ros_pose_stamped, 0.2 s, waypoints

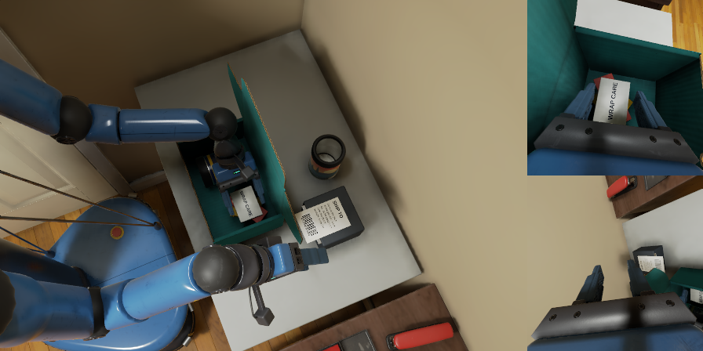R 548 -303 310, 75 -14 -64, -63 12 -77, 44. L 497 -87 63, -2 -64 -77, -100 3 0, 70. Base. Camera 400 -407 1301, 13 28 -95, 92 -40 0
right_pose: {position: {x: 0.5481, y: -0.3028, z: 0.3100}, orientation: {x: -0.578, y: 0.697, z: -0.327, w: 0.270}}
right_gripper: {position: 0.0438}
left_pose: {position: {x: 0.4971, y: -0.0871, z: 0.0627}, orientation: {x: 0.654, y: -0.674, z: 0.238, w: 0.246}}
left_gripper: {position: 0.0696}
base: {forward: 0.0000, left: 0.0000, turn_left: 0.000}

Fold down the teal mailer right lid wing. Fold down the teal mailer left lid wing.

right_pose: {position: {x: 0.5481, y: -0.3026, z: 0.3101}, orientation: {x: -0.578, y: 0.697, z: -0.327, w: 0.270}}
left_pose: {position: {x: 0.4974, y: -0.0872, z: 0.1062}, orientation: {x: 0.654, y: -0.675, z: 0.239, w: 0.246}}
